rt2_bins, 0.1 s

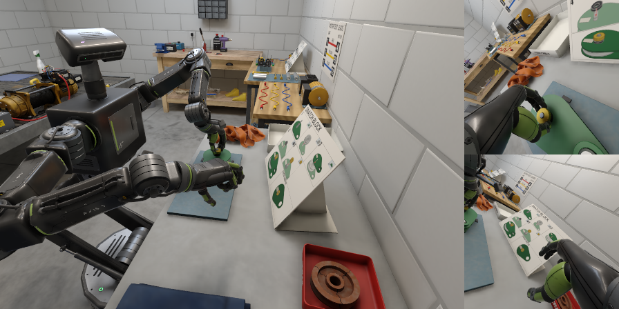R 521 -277 183, 32 32 -89, 62 65 45, 70, tips 15 5 125, 24 89 125, 6 89 125, -10 40 66, -21 39 59. L 417 125 72, 0 0 -100, -41 -91 0, 25, tips 17 -28 124, 24 -67 124, 6 -68 124, -9 -40 59, -21 -40 53. Base. Camera 609 -768 575, -12 86 -50, 99 15 2

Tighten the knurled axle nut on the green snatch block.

0 128 128 128 128 128 128 69 128 128 128 128 128 128 128 128 128 128 128 128 128 128 128 128 128 128 128 128 94 227 128 128 128 128 128 128 128 128 128 128 128 128 128 128 128 128 128 128
